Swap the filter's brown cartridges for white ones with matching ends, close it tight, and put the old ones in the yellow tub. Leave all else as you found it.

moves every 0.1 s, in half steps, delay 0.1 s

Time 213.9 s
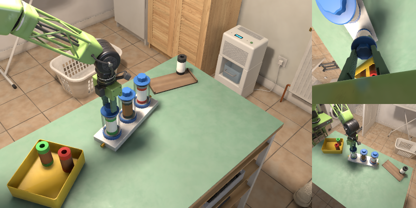C544 R464724471501600500570499429038e381594425

hold
hold
hold
hold
hold
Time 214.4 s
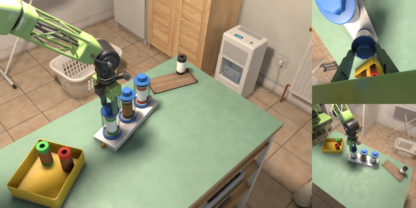C544 R464724471501600500569499428058e381594425

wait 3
R499460502
R503426508
R518432531
R541466561
R549490576499500502500
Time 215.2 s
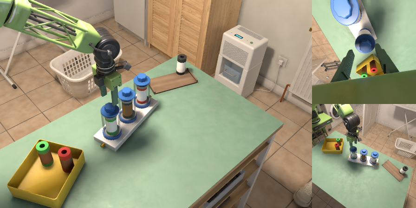C544 R467712476501600500569499428058e380594426

R547494575
R544510569
R536526558
R521520533
hold
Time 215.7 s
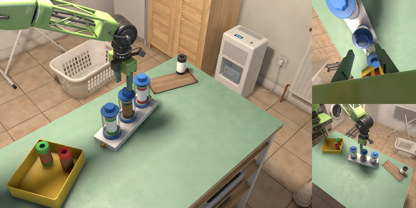C544 R478714494500600500569499428058e388606437

hold
hold
hold
hold
R500520500
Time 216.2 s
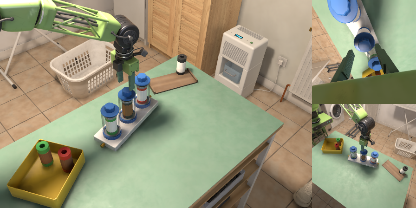C544 R478714494501600500569499428058e388606437

R501540498499498502500
R503548499
R501542498
R500524500
R500508500
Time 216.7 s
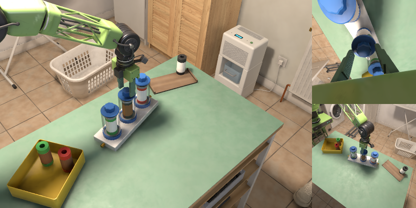C544 R478724494500600499570500428058e391610439

hold
R500500500500500500472
hold
hold
hold
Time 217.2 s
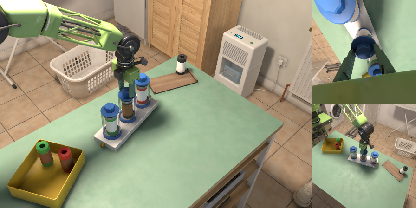C544 R478724494500600499570500428039e391610439

hold
hold
hold
R500498500500500500490
hold
hold
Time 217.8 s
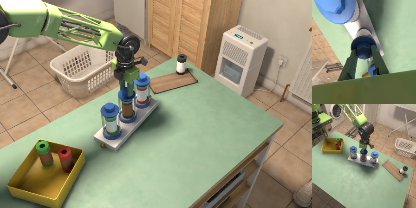C544 R478724494500600499570500428037e391610439

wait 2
R500498500500468500500
R500498500502434501500
R500498500502420501500
R500498500502420501500
R500498500502422501500
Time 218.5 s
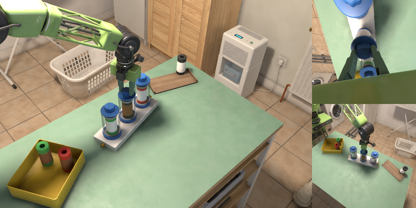C544 R478724494500600500597500475037e391610439

R500498500502422501500
R500498500502422501500
R500498500500422500500
R500498500500422500500
R500498500500422500500
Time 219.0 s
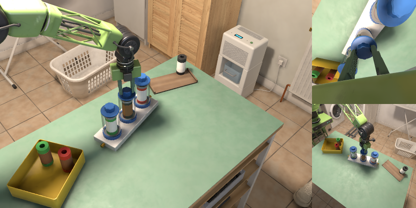C544 R478724494500600500591500542037e391610438

R500498500499422502500
R500498500499422502500
R500498500500422500500
R500498500499422502500
R500498500499422502500
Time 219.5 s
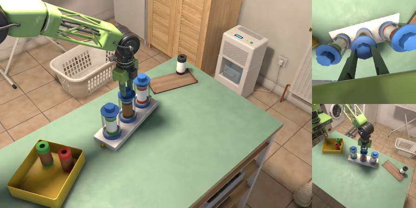C544 R478724494500600500538500593037e391610438

R500498500500422500500
R500498500500422500500
R500498500500422500500
R500498500500422500500
R500498500500422500500
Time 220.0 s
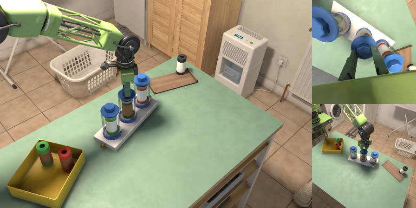C544 R478724494500600500464500593037e391610438

R500498500500422500500
R500498500500422500500
R500498500500422500500
R500498500500422500500
R500498500500422500500
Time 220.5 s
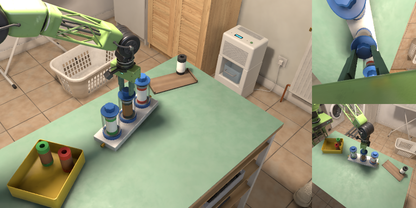C544 R478724494500600500410500543037e391610438

R500498500500422500500
R500498500500422500500
R500498500500422500500
R500498500500422500500
R500498500500422500500
